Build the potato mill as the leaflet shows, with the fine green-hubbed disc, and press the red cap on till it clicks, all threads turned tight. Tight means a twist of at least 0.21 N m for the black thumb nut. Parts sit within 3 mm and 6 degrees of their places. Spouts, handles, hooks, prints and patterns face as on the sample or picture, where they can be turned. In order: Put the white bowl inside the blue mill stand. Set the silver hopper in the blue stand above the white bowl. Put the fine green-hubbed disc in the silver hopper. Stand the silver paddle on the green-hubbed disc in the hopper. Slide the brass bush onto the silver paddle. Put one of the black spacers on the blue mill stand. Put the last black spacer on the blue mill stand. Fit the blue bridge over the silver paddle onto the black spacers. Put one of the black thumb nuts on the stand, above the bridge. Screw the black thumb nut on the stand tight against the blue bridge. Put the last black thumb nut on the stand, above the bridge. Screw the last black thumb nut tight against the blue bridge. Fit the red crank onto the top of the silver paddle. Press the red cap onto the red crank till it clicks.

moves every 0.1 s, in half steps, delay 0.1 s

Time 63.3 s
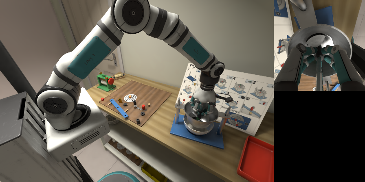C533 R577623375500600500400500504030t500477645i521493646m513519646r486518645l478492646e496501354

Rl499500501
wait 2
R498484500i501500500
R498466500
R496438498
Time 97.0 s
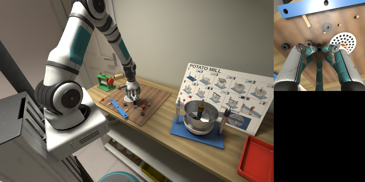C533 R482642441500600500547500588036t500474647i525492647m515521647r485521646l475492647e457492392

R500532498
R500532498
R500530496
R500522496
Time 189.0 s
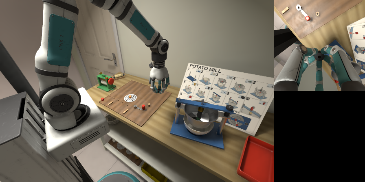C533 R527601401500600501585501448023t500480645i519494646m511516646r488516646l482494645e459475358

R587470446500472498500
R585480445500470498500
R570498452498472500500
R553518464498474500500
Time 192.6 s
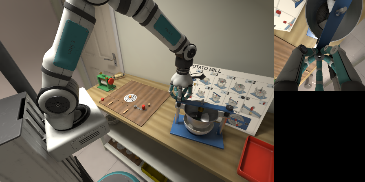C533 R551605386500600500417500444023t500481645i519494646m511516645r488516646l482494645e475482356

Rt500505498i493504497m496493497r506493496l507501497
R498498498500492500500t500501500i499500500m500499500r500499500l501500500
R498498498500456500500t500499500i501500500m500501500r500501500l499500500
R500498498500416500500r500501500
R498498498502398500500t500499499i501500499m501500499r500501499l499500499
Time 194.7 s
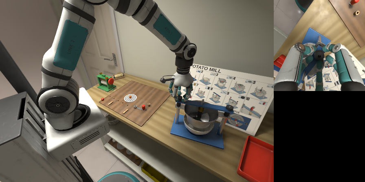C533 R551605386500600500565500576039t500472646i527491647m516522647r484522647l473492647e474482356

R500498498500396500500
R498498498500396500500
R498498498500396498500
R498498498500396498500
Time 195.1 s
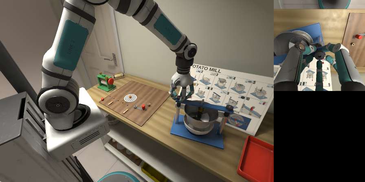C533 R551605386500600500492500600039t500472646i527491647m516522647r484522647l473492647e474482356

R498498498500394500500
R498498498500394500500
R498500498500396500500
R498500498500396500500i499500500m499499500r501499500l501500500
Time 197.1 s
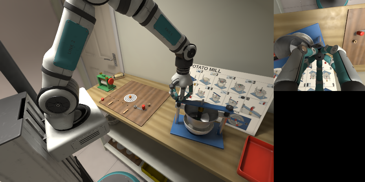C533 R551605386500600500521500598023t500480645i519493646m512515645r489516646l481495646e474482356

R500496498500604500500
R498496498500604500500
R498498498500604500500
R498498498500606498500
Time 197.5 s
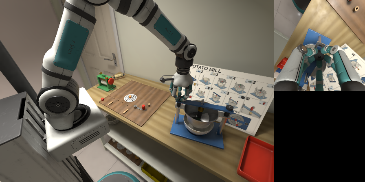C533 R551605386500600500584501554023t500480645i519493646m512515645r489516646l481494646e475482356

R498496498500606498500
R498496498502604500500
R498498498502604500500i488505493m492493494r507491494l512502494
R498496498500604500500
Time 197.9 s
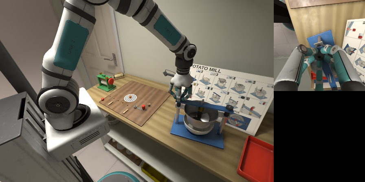C533 R551605386500600500597500477023t500480645i519493646m512515645r488516646l481494646e474482356

R498496498500604500500
R498498498500604500500
R498496498500604500500
R498496498500604500500
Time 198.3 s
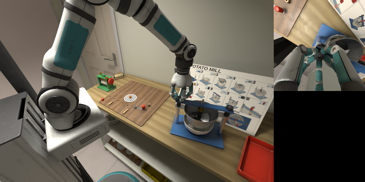C533 R551606386500600500552500415023t500480645i519493646m511516645r488516646l481494646e474482356

R500496498500606500500
R500496498500606500500
R498496498500604500500
R498496498500604498500i489504494m494492495r508491494
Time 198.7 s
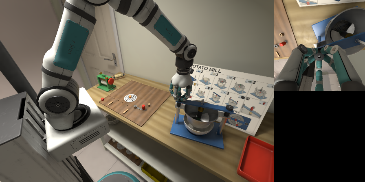C533 R551606386499600500475500403023t500480645i519493646m511516645r488516646l481494646e475482356

R500496498500604500500
R500496498500592500500
R500496498500552500500
hold
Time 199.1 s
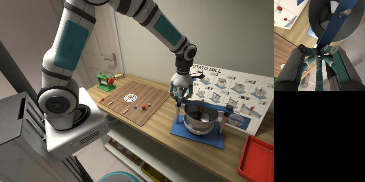C533 R551606386500600500418500442023t500480645i519493646m512516645r488516646l481494646e475482356

hold
Ri490504495m494493496r507492495l511502495
R500494498500492500500t500503499i495502498m497497498r503496498l505501498
R500494498500456498500t500499500i500499500m500500499r499500500l499500500
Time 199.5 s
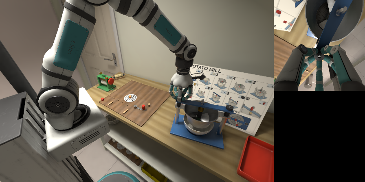C533 R551606386499600500417500444023t500480645i519493646m512516645r488516646l481494646e475482356

R498494498500416498500m501500500
R498494498500398500500t500499500i501499500m501500500r500500499
R498496498500396500500t500499500m501500500r501501499l499500500
R498498498500396500500t500498500i502500500m501501500r501502500l498499500
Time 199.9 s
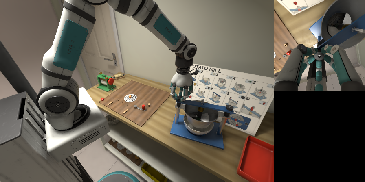C533 R551605386500600500465500406027t500479646i520493646m513517646r486517646l479494646e474482356

R498498498500394500500t500495500i504499500m503503500r499504500l496499500
R498498498500394500500r499503500
R498498498500396500500t500498500i503499500r498502500
R498498498500396500500t500499500i503499500m501502500r498502500l498499500
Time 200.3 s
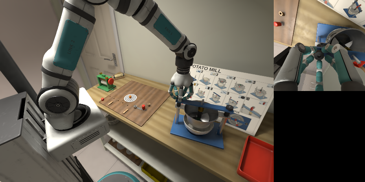C533 R551605386500600500543500410034t500474646i523492646m515520646r485520646l476493646e474482356

R498500498500396500500t500499500l498499500
R498500498500396500500t500498501m501502501
R498498498500396500500i501500501
R498498498500396500500
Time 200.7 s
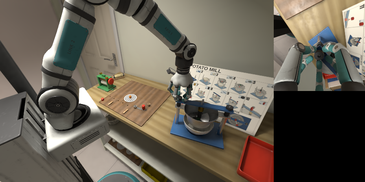C533 R551605386500600500595500467038t500473646i526491646m516521646r484522646l474492646e474482356

R498498498500396500500r500501500
R498498498500396500500
R498498498500396500500
R498498498500396500500
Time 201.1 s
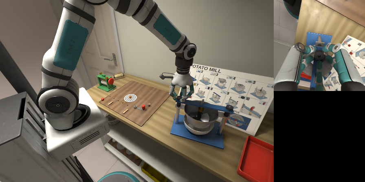C533 R551605386500600500590500544039t500472647i526491647m516522647r484523646l474492646e474482356

R498498498500396500500
R498498498500396500500
R498498498500396500500
R498498498500396500500
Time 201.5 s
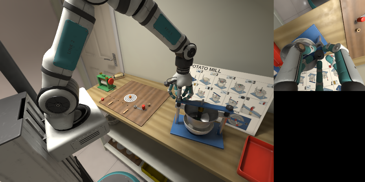C533 R551605386500600500531500595040t500472647i526491647m516522647r484523646l474492646e474482356

R498498498500394500500
R498498498500394500500
R500500498500396500500
R500500498500396500500
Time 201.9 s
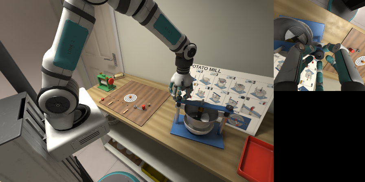C533 R551605386500600500453500588040t500472647i526491647m516522647r484523646l474492646e474482356

R498498498500396500500
R498498498500396500500t500501500i499501500m499500500
R498498498502396500500t500504500i495502500m497497500r502497501l503500501
R498498498502396500500t500505500m497496500r502496500l504501500
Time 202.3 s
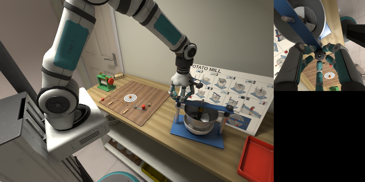C533 R551605386499600500404500529039t500473647i526492647m516522647r484523646l474492646e474482356

R498500498500424498500t500505500i494502500m497496500r503496500l504501500
R498500498500466498500t500505500i495501500m497496500r503495500l505502500
R498500498500520500500m498497500r503496500l504501500
R498500498500570500500t500501499i496501498m498497499r502498499l502501499
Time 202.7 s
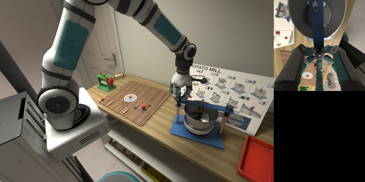C533 R551605386500600500401500487028t500479647i521493647m513518647r487518647l478493647e474482356

R498500498500598500500t500504497i492503495m495494496r504495496l506502496
R498498498500604500500t500507496i488504493m492491493r506491494l510503494
R498498498500604500500t500508496i488505493m491490493r506490494l511503494
R500496500500604500500
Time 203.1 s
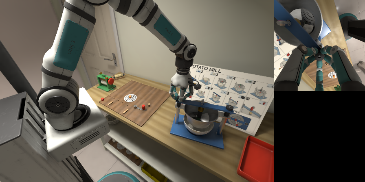C533 R551605386500600500417500555024t500480645i518493646m512516646r488517646l480494645e474482356

R500496500500604500500m492491494
R500496498500604500500i489504494
R500496498500606498500l509504495
R500496498500606498500
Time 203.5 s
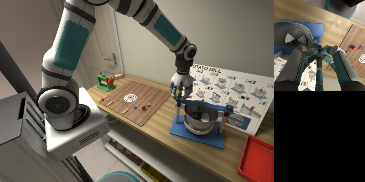C533 R551606386500600500481500598024t500481645i518494646m512516646r488516646l481493645e475482356

R500496498500604500500
R500496498500604500500
R500496498500604500500
R500496498500604500500
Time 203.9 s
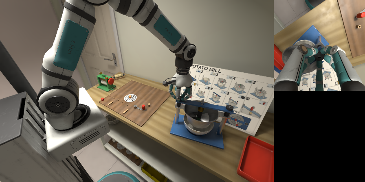C533 R550606386500600500557501582024t500481645i518494646m512516646r488516646l481493645e475482356

R500496498500604500500
R500496498500604498500
R500496498500606498500
R500496496500606500500m491492494
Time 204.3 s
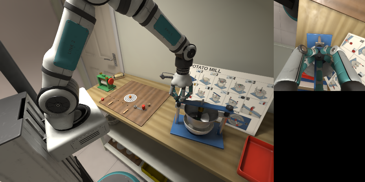C533 R551606387500600500599500517024t500481645i518493646m512516646r488516646l480493645e475482356

R500496496500604500500
R500496496500604500500
R500496496500604498500
R500496496500604498500
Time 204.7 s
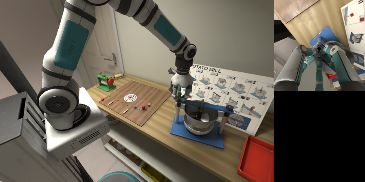C533 R551606387500600500581500441024t500480645i518493646m512516646r488516646l480493645e475482356

R498496496500604500500
R498496496502604500500
R498496496500604500500
R498496498500606500500
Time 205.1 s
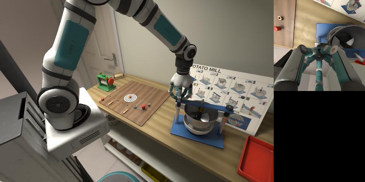C533 R551606386500600500515500401024t500481645i518494646m512516646r488516646l480493645e475482356

R498496498500606500500
R498496498500604500500
R498496498500604500500
R498496498500592500500
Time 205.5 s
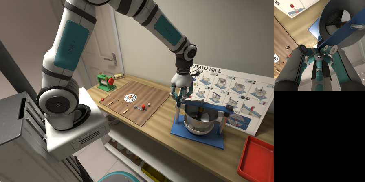C533 R551606386500600500439500420024t500481645i518494646m512516646r488516646l480493645e475482356

R498496498500552500500
hold
Rt500505498i492502497m493494496r505494496l507504497
Rt500504498i494501497m494495496r504495496l506503497
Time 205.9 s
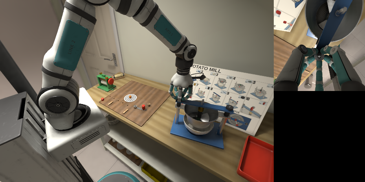C533 R551606386500600500417500444024t500481645i518494646m512516646r488516646l480493645e475482356

hold
hold
R496496500
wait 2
R496494500t500503499i495501498m495496498r503496498l504503498
R496494500500494500500t500501500i499500500m499499500r501499500l501501500
R496494500500456500500t500499500i501500500m500501500r500501500l499500500
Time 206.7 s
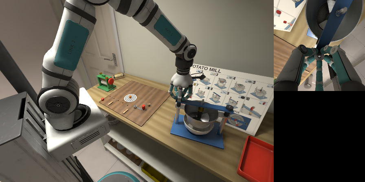C533 R551606386500600500417500444025t500480646i519493646m512517646r488517645l480493646e474482356

R496494500500416500500r500501500
R498494498500400500500t500499499i500499499m500501499r499501499l499500499
R498496498500396500500t500499500i500499499m501501500r499501500l499499500
R498498498500394500500t500496500i503498499m503503500r498503500l496499500
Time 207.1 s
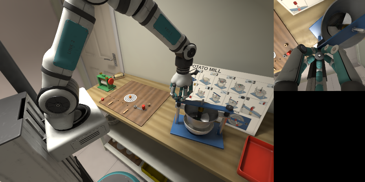C533 R551605386500600500465500406028t500478646i520493646m512518646r487518645l479493645e474482356

R498500498500396500500t500496500m503503500r498503500
R498500498500396500500i503499500r499502500
R498498498500396500500t500498500i504499500m502502500r499501500
R498498498502396500500t500498501i503500501r499502501l498499501
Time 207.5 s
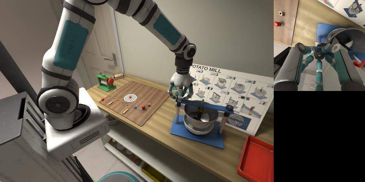C533 R551605387500600500543500410035t500474646i524492646m515521646r485520645l476492645e474482356

R498498498502396500500
R498498498500396500500r499502501
R498498498500396500500t500499500m500501500
R498498498500396500500
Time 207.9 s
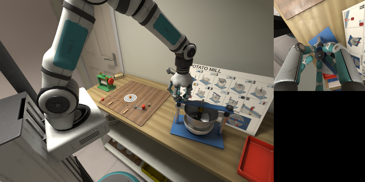C533 R550605387500600500594500467039t500473647i526491647m516522646r484522646l474492646e474482356

R500498498500396500500l499500500
R500498498500394500500
R498498498500394500500
R498498498500396500500
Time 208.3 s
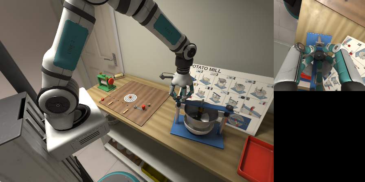C533 R551605387500600500589500545040t500472646i526491647m516523646r484522646l473491646e474482356

R498498498500396500500
R498500498500396500500
R498500498500396500500
R498498498500396500500
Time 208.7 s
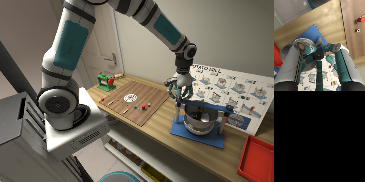C533 R551605387500600500531500595040t500472646i526491647m516523646r484522646l473491646e474482356

R498498498500396500500
R498498498502396500500
R498498498502396500500
R498498498500396498500
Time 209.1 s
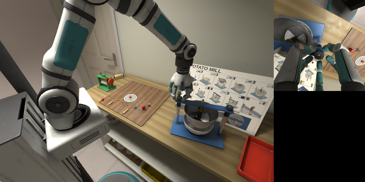C533 R550605387499600500454500589040t500472646i526491647m516523646r484522646l473491646e474482356

R498498498500396498500
R498498498500396500500i499500500
R498498498500396500500t500504500i496501500m498497500r502497500l503501500
R498500498500396500500i495502500r502496500l504501500
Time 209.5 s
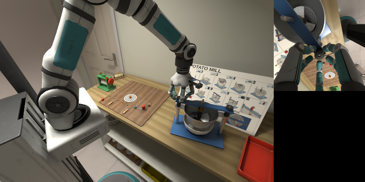C533 R551605387500600500404500529040t500472646i526492647m516523646r484522646l473491646e474482356

R498500498500422500500t500504500i495502500m498497500r502496500l504501500
R498500498500466500500t500505500i495502500m498496500r503496500l504501500
R498500498500520500500m498497500r503496500l504501500
R498500498500570500500i499500499m498497500l504501500
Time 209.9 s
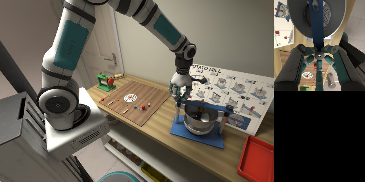C533 R551605386500600500401500487029t500478646i521493647m514519646r487518647l478493646e474482356

R498498498500598500500t500501499i495501498m498498499r502498499l503501499
R498498498500604500500t500505497i490503495m496494496r504494496l507502496
R498498498500604498500t500509495i486505493m493490493r507490493l511504493
R498498498500604498500
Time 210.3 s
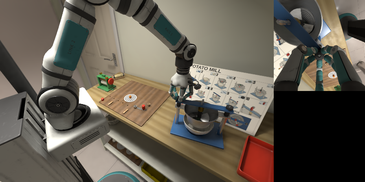C533 R551606386500600500417500555025t500479646i519494646m512517646r489516646l480494646e474482356

R498496498500604500500m494492495r506491494
R498496498500606500500i489504494l510503495
R498496498500606500500
R498496498502604500500
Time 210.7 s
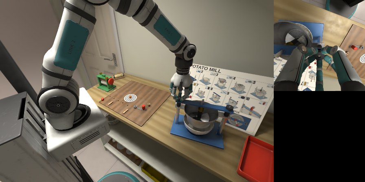C533 R551606386500600499482501598024t500480646i519494646m512516645r489516645l481494645e474482356

R498496498502604500500
R498496498500604500500
R498496498500604500500
R498496498500604500500
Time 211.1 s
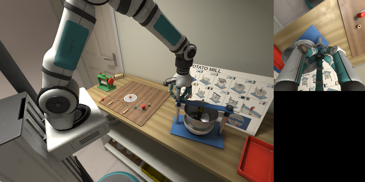C533 R551606386500600500557500582024t500480646i519494646m512517645r489516645l481494645e474482356

R498496498500604500500
R498496498500604500500
R498496498500606500500
R498496498500606500500
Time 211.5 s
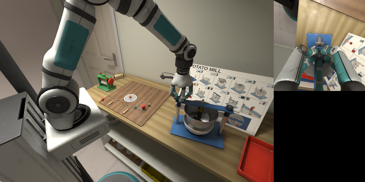C533 R551606386500600500599500517024t500480646i519494646m512517645r489516645l481494645e475482356

R498496500500604500500
R498496500500604500500r505491494
R498496498500604500500
R498496498500604500500
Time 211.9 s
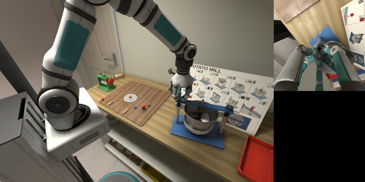C533 R551606386500600500581500441024t500480646i518494646m512517645r489516645l481494645e475482356

R498496500500604500500
R498496500500604498500
R498496498500606498500
R498496498500606500500
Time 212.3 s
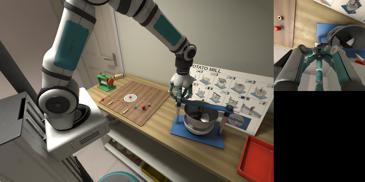C533 R551606386500600500515500401024t500480646i518494646m512517645r488516645l481494645e475482356

R498496500500604500500
R498496500500604500500
R498496498500604500500
R498496498500592500500
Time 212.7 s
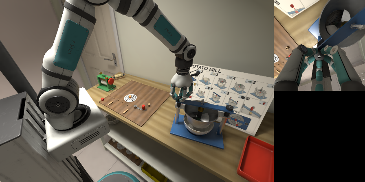C533 R551606386500600500440500420024t500480645i518494646m512517645r488516645l481494645e474482356

R498496500500552500500
hold
Rm495490495r505490495
R498496498500500500500
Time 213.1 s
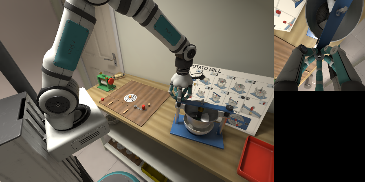C533 R551606386500600500417500444024t500480645i519494646m512517645r488516645l481494645e475482356

hold
Rt500505498i493502497m497494497r503494497l506502497
Rt500501499i498501499m499499499r501499499l502501499
R498494498500486500500t500499500i501500500m500501500r500501500l499500500
R498496498500448500500
R498496498500412500500t500499500m501500500r500501500l499500500
R498498498502398500500t500499500i501499500m501500500r499501500
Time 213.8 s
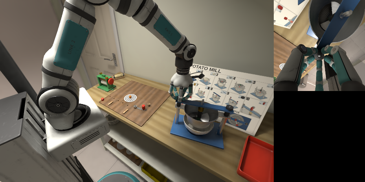C533 R551606386500600500428500431027t500479646i520495646m513518646r488517646l479493646e474482356

R498498498502396500500t500496500i503498500m502503500r498503500l497499500
R498498498500396500500i503498499r498503499
R498498498500394500500t500497500
R498500498500394500500t500498500i503499500m502502500r498502500l497499500
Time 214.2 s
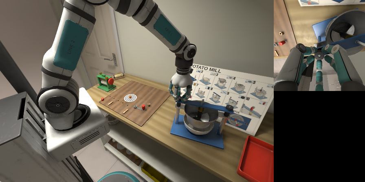C533 R551605386500600500498500400032t500476646i523493646m514520646r486519646l477493646e474482356

R498500498500396500500t500498501i503499501m502502501r499502501
R498498498500396500500t500498501r499502501l498499501
R498498498500396500500
R498498498500396500500t500499500i501499500
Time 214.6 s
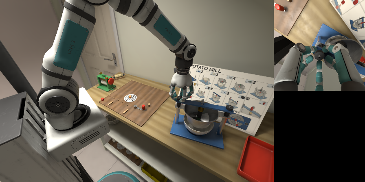C533 R551605386500600500570500429038t500473646i526492646m516522646r484522646l475492646e474482356

R498498498500396500500l499500500
R498498498500396500500
R498498498500396500500
R498498498500396500500
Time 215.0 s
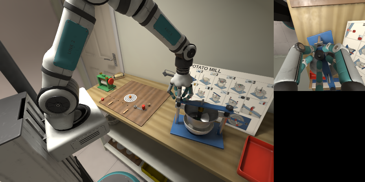C533 R551605386500600500600500500039t500472646i526491646m516522646r484522646l474491647e474482356

R498498498500396500500
R498498498500396500500
R498498498500396500500
R498498498500396500500
